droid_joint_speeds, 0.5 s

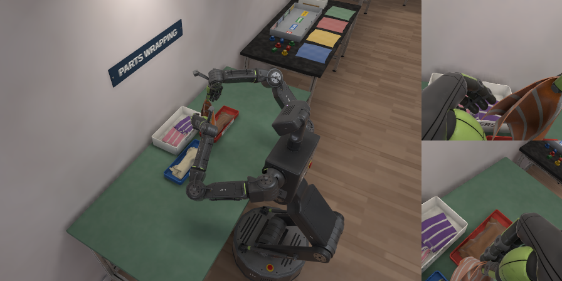R joints 139 5 -117 62 109 -102 120, 542 -76 374, 19 20 -96, 30 -94 -14, 0, tips 13 40 125, 22 51 126, 3 52 126, -13 46 122, -28 49 109. L joints 78 32 -57 111 51 -65 107, 537 -18 283, 17 -83 -53, -98 -20 0, 57, tips 15 -11 124, 21 -83 126, 4 -83 126, -12 -84 122, -28 -85 109. Torso joints 345. Base. Camera -171 995 1407, 38 -57 -73, -84 -54 -1

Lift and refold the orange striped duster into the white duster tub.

[0.00, 0.00, 0.00, 0.00, 0.00, 0.00, 0.00, 1.00, 0.000, 0.000, 0.000, 0.000, 0.000, 0.000, 0.000, 0.000, 0.000, 0.000, 0.000, 0.000, 0.000, 0.000, 0.000, 0.00, -0.01, 0.00, -0.01, -0.02, 0.01, 0.00, 0.47, 0.000, -0.011, 0.000, 0.000, 0.010, 0.000, 0.000, 0.012, 0.000, 0.000, 0.010, 0.000, 0.000, 0.012, 0.000, 0.000, 0.000, 0.000, 0.000]
